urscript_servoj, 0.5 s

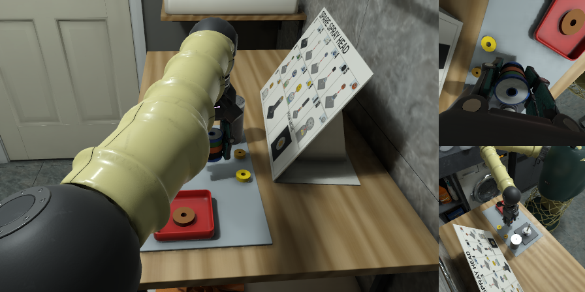R joints 110 17 83 95 -71 -87 -24, 693 125 76, 0 1 -100, -98 -19 0, 44. Torso joints 424. Camera 644 -502 540, 8 80 -59, 100 -9 2
servoj([1.9169, 0.2921, 1.4450, 1.6617, -1.2387, -1.5107, -0.4237])
rq_move(154)
set_torso([0.424])

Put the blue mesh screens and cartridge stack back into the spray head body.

servoj([2.0115, 0.2314, 1.5202, 1.5625, -1.1374, -1.6192, -0.4315])
rq_move(176)
